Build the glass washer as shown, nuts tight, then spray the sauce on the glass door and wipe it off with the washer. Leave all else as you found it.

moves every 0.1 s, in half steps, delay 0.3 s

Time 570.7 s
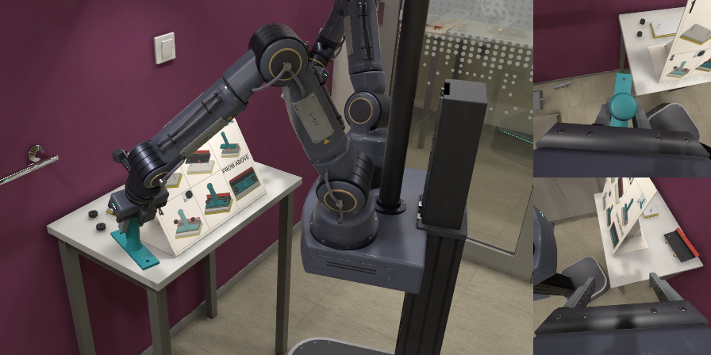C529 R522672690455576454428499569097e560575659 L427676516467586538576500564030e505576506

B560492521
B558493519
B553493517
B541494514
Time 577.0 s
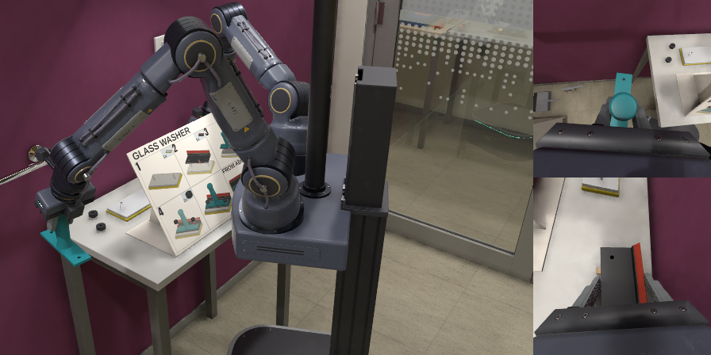C529 R436728698458583463415478547077e473607692 L389677517464587535569500572030e468576516

R507476497
R508462493
R507454487
R499456477
R487466465500502502500
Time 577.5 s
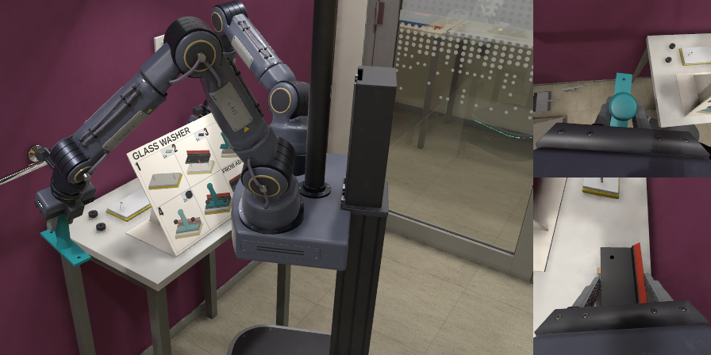C529 R437725698458583463415478547077e474605691 L389677518464587535569500572030e468576516

R470480451
R456490438500502500500
R450494428500502500500
R447496423500504500500
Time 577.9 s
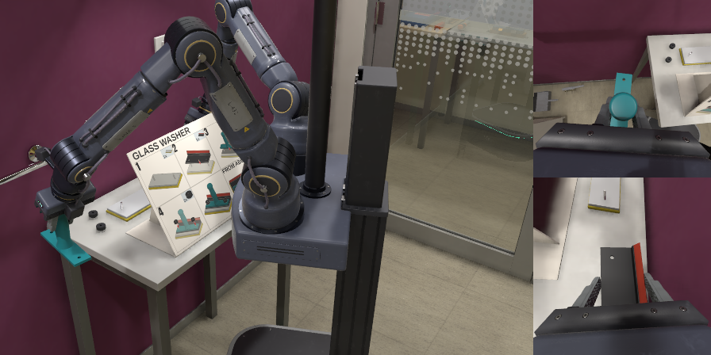C529 R436717693457583463415477548077e477597687 L389677517464586535569500572030e468576516

R445498421500504500500
R445498421500504500500
R447496423
R445496421500502500500e467502460
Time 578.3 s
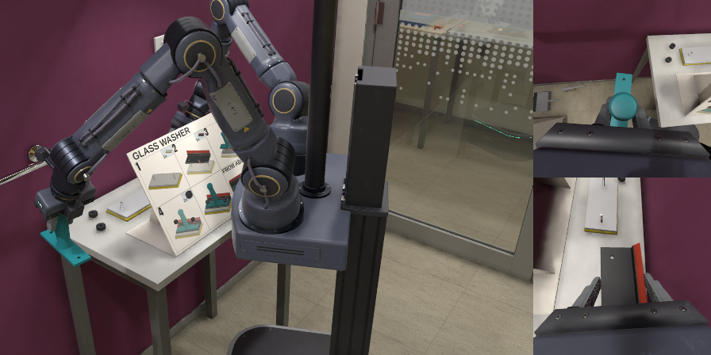C529 R425716679456583464416477550077e473595681 L389677517464587535569500572030e468576516

R443496421500504502500e466504458
R443498421e468506458
R445498423500502500500e470508459
R445498423500502500500e468510457
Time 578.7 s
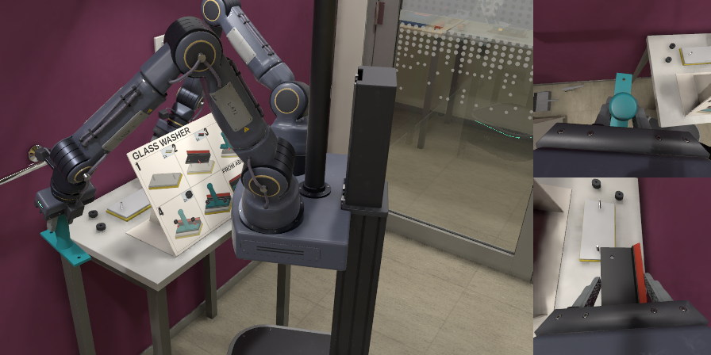C529 R413716663456583465417478551077e468595674 L389677517464587535569500572030e468576516

R445498423500504500500e467510452
R451500430e471512453
R467504452500502502500e478514471
R488510479e486514491
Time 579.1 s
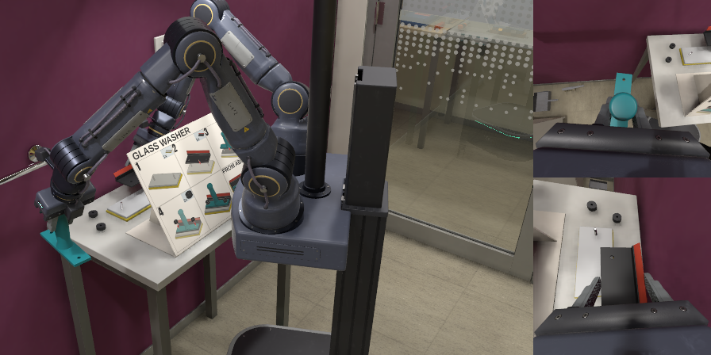C529 R402716648455583466418478553077e461596665 L389677517464586535569500572030e468576516

Re493508503
hold
hold
hold
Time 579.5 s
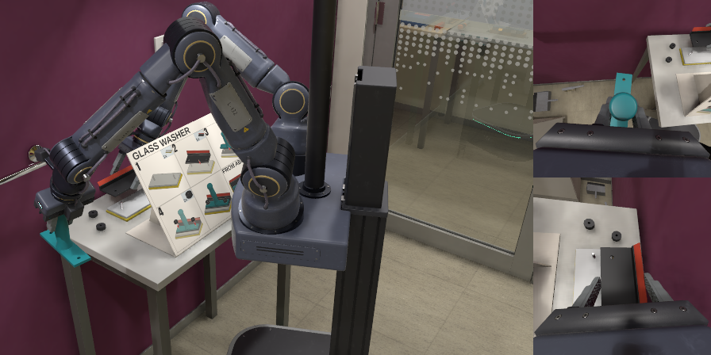C529 R393717635454583467419477554077e456599658 L389677517464586535569500572030e468576516

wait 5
R506500493
R511500486
R519500476
R523500470500502500500
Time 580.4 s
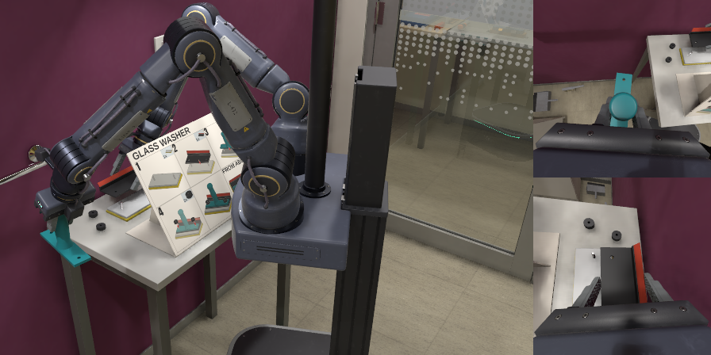C529 R393717635454582467419477555077e456599659 L389677517464586535569500572030e468576516

R523502470
R519504477
R514506484
R508510493
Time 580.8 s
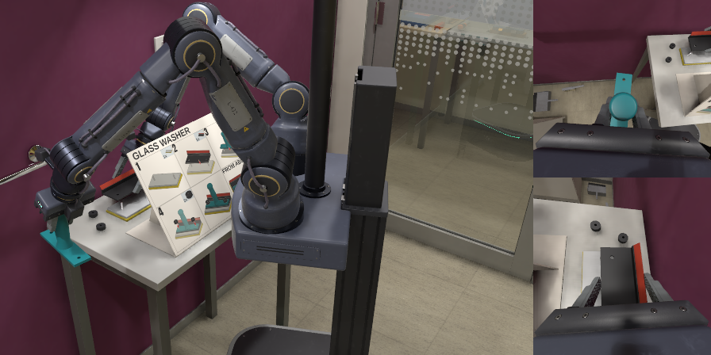C529 R396718631454583467420477555077e456599660 L389677517464586535569500572030e468576516

R504512499
R502512500
R502512500498500498500
R502514500497500495500
